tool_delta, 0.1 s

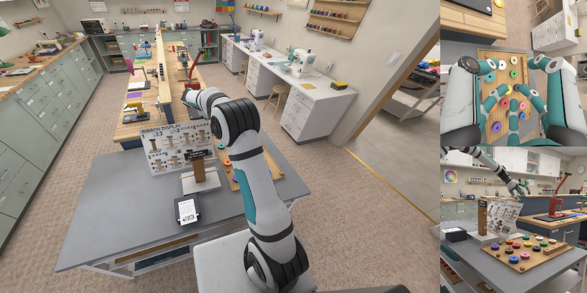R -32 530 797, 41 72 56, 82 -2 -57, 62, tips 0 -53 147, 50 -17 147, 11 15 147, -26 36 147, -18 -6 147. Base. Camera 844, 0 71 70, 100 0 0

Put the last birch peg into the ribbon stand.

R522518547501499513499t500500500i500500500m500500500r500500500l500500500 B500500500
